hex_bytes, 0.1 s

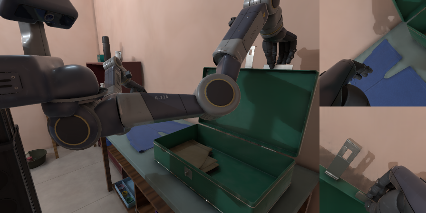R 401 37 613, 23 96 16, 78 -28 55, 0, tips 16 39 123, 20 53 126, 4 54 126, -12 55 122, -28 49 109. L -119 235 860, 0 100 0, -81 0 -59, 96, tips 15 12 123, 21 -106 124, 4 -106 125, -13 -107 122, -28 -104 102. Base. Camera 450, -1 28 96, 100 3 0

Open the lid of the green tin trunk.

80084A81B8238037FCFFF8008008008008008008008008008008008008008008008008008008008008000008008008008008008008008008008008008008008008007FF7FE7FD
